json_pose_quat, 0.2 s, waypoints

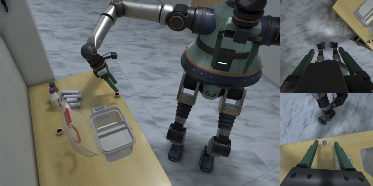R 295 -461 81, -21 36 -91, 86 51 1, 52. L 411 -2 400, 0 0 -100, 0 -100 0, 80. Camera 991 -70 784, -68 -25 -69, -35 94 0
{"right": {"position": [0.295, -0.461, 0.081], "rotation": [0.183, -0.482, -0.850, -0.108], "gripper": 0.052}, "left": {"position": [0.411, -0.002, 0.400], "rotation": [0.001, 1.000, 0.001, 0.001], "gripper": 0.080}}

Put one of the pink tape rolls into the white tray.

{"right": {"position": [0.296, -0.466, 0.075], "rotation": [0.183, -0.494, -0.843, -0.109]}}
